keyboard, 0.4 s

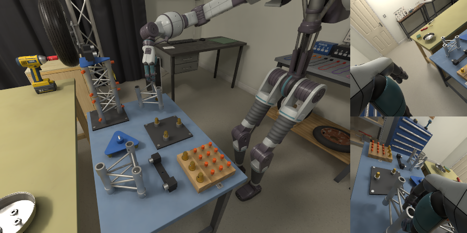R -137 379 898, 1 100 1, -12 1 -99, 18, tips 21 38 153, 34 77 155, 9 77 155. L 372 154 138, 0 100 0, 93 0 36, 119, tips 21 13 152, 30 -130 154, 6 -130 154. Base. Camera 1283, 0 60 80, 100 1 0

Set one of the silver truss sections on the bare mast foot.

R> d35 r22 s57 k1 e13 l1 x15
